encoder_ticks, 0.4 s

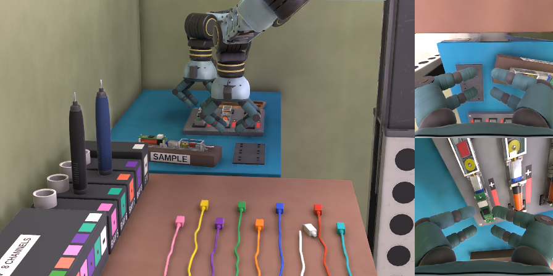R joints 28 26 -59 96 38 -85 -107, 401 -80 50, 3 7 -100, -95 32 0, 22, tips 19 -19 109, 19 19 109, -19 19 109, -19 -19 109. L joints 54 61 -99 124 -129 69 70, 302 207 74, 0 0 -100, 100 -3 0, 20, tips 18 18 109, 19 -19 109, -19 -18 109, -19 18 109. Torso joints 875. Base. Camera 223 1682 526, 8 -95 -30, -100 -9 0
2366,2340,1375,3139,2477,1076,831,22,19,-19,109,19,19,109,-19,19,109,-19,-19,109,2667,2747,925,3463,584,2829,2844,20,18,18,109,19,-19,109,-19,-18,109,-19,18,109,875,0,0,2048

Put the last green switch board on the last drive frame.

2227,2400,1558,3232,2402,1026,1321,22,19,-20,109,19,20,109,-19,18,108,-19,-19,110,2666,2747,924,3462,584,2828,2844,20,19,19,109,19,-18,109,-19,-17,109,-19,18,109,876,0,0,2048
